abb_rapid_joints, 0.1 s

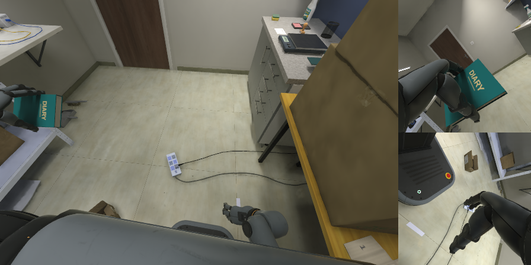R joints -41 17 -29 122 16 -54 -92, 260 -154 574, 41 -22 -89, -9 96 -28, 96, tips 17 -13 122, 29 106 123, 6 107 125, -18 107 121. L joints -20 27 58 127 70 -64 -20, 386 587 986, 57 5 -82, -82 -9 -57, 96, tips 17 15 121, 29 -105 124, 6 -103 125, -18 -103 122. Torso joints 584. Base. Head 9 53. Camera 122 12 1330, 59 9 -80, 15 -99 0
T_ROB_R: MoveAbsJ [-41.1,17.2,-29.2,121.5,16.4,-54.3,-91.5], vmax, fine, tool0;
T_ROB_R: g_MoveTo 96.0;
T_ROB_R: Set_thumb [16.9,-12.8,121.9];
T_ROB_R: Set_index [29.1,106.0,123.5];
T_ROB_R: Set_middle [5.6,107.1,124.6];
T_ROB_R: Set_ring [-18.0,106.8,121.1];
T_ROB_L: MoveAbsJ [-20.0,27.4,58.1,127.3,70.1,-64.5,-19.7], vmax, fine, tool0;
T_ROB_L: g_MoveTo 96.0;
T_ROB_L: Set_thumb [16.5,14.8,120.9];
T_ROB_L: Set_index [28.9,-104.5,123.7];
T_ROB_L: Set_middle [5.6,-102.9,124.9];
T_ROB_L: Set_ring [-17.6,-103.1,122.0];
Set_torso [583.9];
Set_base [0.0,0.0,0.0];
Set_head [8.6,53.3];

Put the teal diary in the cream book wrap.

T_ROB_R: MoveAbsJ [-40.9,17.2,-29.1,121.4,16.5,-54.5,-91.5], vmax, fine, tool0;
T_ROB_R: Set_thumb [16.8,-12.7,121.9];
T_ROB_R: Set_index [29.1,105.9,123.5];
T_ROB_R: Set_middle [5.6,107.0,124.6];
T_ROB_L: MoveAbsJ [-19.9,27.6,57.8,127.2,69.8,-64.5,-19.5], vmax, fine, tool0;
T_ROB_L: g_MoveTo 87.0;
T_ROB_L: Set_thumb [14.5,-6.1,124.0];
T_ROB_L: Set_index [28.9,-84.6,127.6];
T_ROB_L: Set_middle [4.6,-86.9,125.7];
T_ROB_L: Set_ring [-16.6,-94.8,123.8];
Set_base [-33.3,0.0,0.0];
